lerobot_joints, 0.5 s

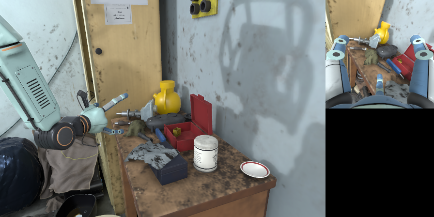R joints -24 11 142 134 72 -73, 366 354 838, 38 92 -7, 90 -39 -19, 142, tips 0 -82 147, 71 41 147, -71 41 147. Torso joints 15. Camera 563 -358 1084, -2 95 -32, 100 1 -4
{"j1.pos": -24.1, "j2.pos": 11.4, "j3.pos": 141.9, "j4.pos": 134.4, "j5.pos": 72.1, "j6.pos": -73.0, "grip.pos": 100, "thumb_x.pos": 0.0, "thumb_y.pos": -81.8, "thumb_z.pos": 146.7, "index_x.pos": 70.7, "index_y.pos": 40.7, "index_z.pos": 146.7, "middle_x.pos": -70.7, "middle_y.pos": 40.7, "middle_z.pos": 146.7, "t1.pos": 14.5}

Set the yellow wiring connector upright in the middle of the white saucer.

{"j1.pos": -25.3, "j2.pos": 8.2, "j3.pos": 132.9, "j4.pos": 126.6, "j5.pos": 56.3, "j6.pos": -63.3, "grip.pos": 77, "thumb_x.pos": 0.0, "thumb_y.pos": -64.4, "thumb_z.pos": 146.4, "index_x.pos": 51.6, "index_y.pos": 30.1, "index_z.pos": 146.6, "middle_x.pos": -51.7, "middle_y.pos": 30.1, "middle_z.pos": 146.5, "t1.pos": 14.5}
